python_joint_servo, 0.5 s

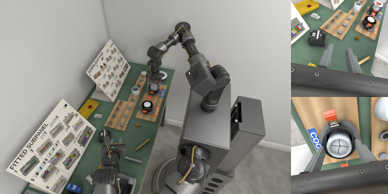R joints 120 61 -128 128 -72 4 62, 395 -403 60, 0 0 -100, 100 1 0, 70. L joints 83 63 -83 136 -35 -4 -90, 450 145 160, 30 -78 -54, -93 -36 0, 30. Torso joints 707. Base. Camera 148 536 1024, 21 -63 -75, -95 -30 -2
right.servo_j([2.088, 1.069, -2.236, 2.233, -1.265, 0.063, 1.084])
right.gripper.move(0.070)
left.servo_j([1.442, 1.096, -1.457, 2.366, -0.616, -0.078, -1.571])
left.gripper.move(0.030)
torso.move(0.707)
base.move(0.000, 0.000, 0.000)

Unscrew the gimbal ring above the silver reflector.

right.servo_j([2.086, 1.067, -2.236, 2.232, -1.264, 0.063, 1.085])
right.gripper.move(0.046)
